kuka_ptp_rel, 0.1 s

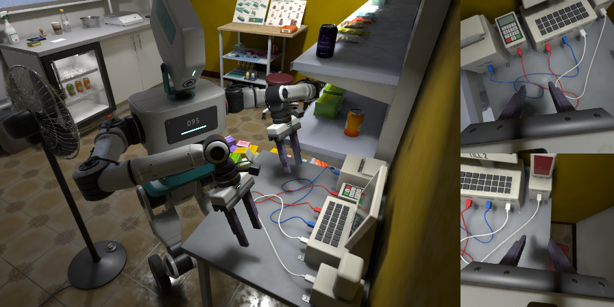R joints 100 26 -83 92 -97 84 44, 560 -60 120, 36 15 -92, 38 -93 0, 60. L joints 97 62 -71 133 -93 102 80, 402 254 119, 37 7 -93, 20 -98 1, 60. Torso joints 244. Base. Camera 973 -397 745, -69 46 -56, 56 83 -2

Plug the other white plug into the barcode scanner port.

END
